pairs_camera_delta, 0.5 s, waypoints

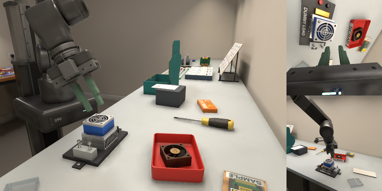R -124 21 463, 46 88 10, 89 -45 -7, 22. Camera 1089, -1 -96 -29

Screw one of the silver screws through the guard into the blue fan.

position x=-3 y=+9 z=-20 rotation rx=-16.9 ry=-53.8 rz=+1.6
